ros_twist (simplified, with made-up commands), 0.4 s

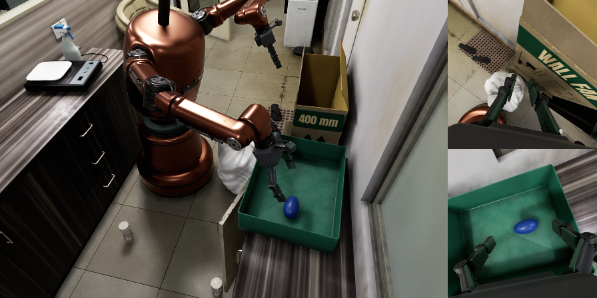R 914 -419 865, 46 9 -89, 18 -98 0, 134. L 580 234 898, 34 25 -91, 65 -76 4, 32. Camera 1083 -1057 1655, -39 60 -70, 86 52 -3

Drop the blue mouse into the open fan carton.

right_twist: {linear: {x: 0.033, y: -0.003, z: -0.115}, angular: {x: 0.00, y: 0.00, z: 0.08}}
right_gripper: {position: 0.134}
left_twist: {linear: {x: 0.000, y: 0.000, z: 0.000}, angular: {x: 0.00, y: 0.00, z: 0.00}}
left_gripper: {position: 0.032}
